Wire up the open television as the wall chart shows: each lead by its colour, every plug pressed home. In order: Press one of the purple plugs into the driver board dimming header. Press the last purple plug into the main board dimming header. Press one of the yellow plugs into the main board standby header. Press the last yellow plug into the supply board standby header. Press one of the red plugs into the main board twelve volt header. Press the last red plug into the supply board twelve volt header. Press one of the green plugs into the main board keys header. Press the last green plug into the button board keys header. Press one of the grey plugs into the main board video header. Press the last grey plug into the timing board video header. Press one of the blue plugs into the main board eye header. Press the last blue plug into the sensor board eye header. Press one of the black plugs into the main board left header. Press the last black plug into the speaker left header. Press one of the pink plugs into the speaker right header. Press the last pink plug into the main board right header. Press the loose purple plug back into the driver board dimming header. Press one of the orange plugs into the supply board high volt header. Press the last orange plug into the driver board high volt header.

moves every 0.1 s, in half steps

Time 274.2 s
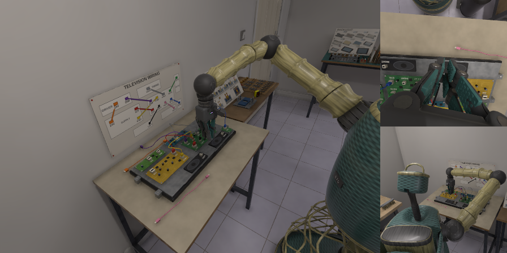C534 R510624426502600497425499434009e597558510

R434492564506472504500
R445540553503476501500
R460574539503482501500
R478590525501488502500
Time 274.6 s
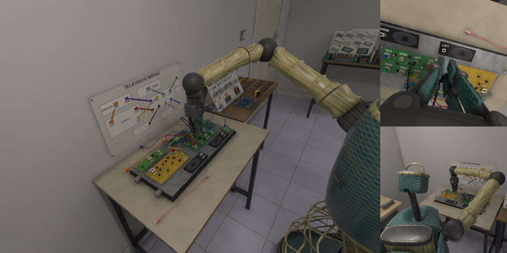C534 R498630437501600500438501422009e593563510

R490594511501494502507e488544512
R497588503e487542510
R500574500
R502548499
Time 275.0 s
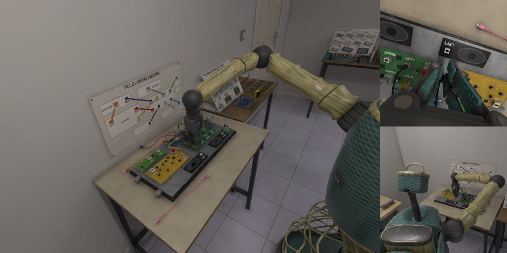C534 R497649439501600500440501420009e590571512

R502528499
hold
R499504498
hold
